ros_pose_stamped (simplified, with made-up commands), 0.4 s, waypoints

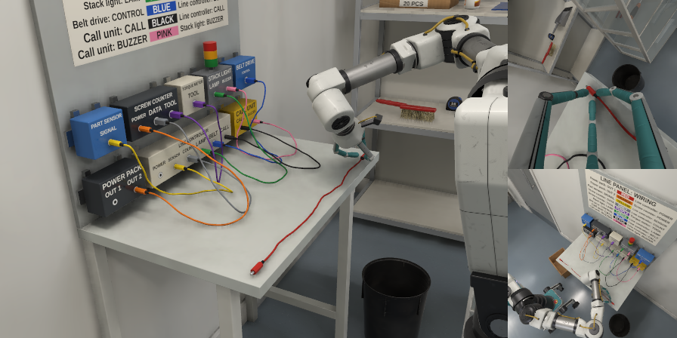R 480 -485 30, 7 -76 -64, -6 64 -77, 18, tips 0 -15 199, 13 8 199, -14 8 199. Base. Camera -56 759 584, 54 -73 -41, -81 -58 -4
pose: {position: {x: 0.4797, y: -0.4846, z: 0.0304}, orientation: {x: -0.040, y: 0.905, z: -0.422, w: 0.020}}
gripper: {position: 0.0180}
thumb: {thumb_x: 0.0000, thumb_y: -0.0149, thumb_z: 0.1994}
index: {index_x: 0.0134, index_y: 0.0079, index_z: 0.1989}
middle: {middle_x: -0.0137, middle_y: 0.0078, middle_z: 0.1994}
base: {forward: 0.0000, left: 0.0000, turn_left: 0.000}

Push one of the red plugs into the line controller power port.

pose: {position: {x: 0.4848, y: -0.5000, z: 0.0144}, orientation: {x: -0.042, y: 0.905, z: -0.422, w: 0.022}}
gripper: {position: 0.0182}
thumb: {thumb_x: 0.0000, thumb_y: -0.0158, thumb_z: 0.1992}
index: {index_x: 0.0131, index_y: 0.0083, index_z: 0.1993}
middle: {middle_x: -0.0134, middle_y: 0.0081, middle_z: 0.1999}
base: {forward: 0.0000, left: 0.0004, turn_left: 0.000}
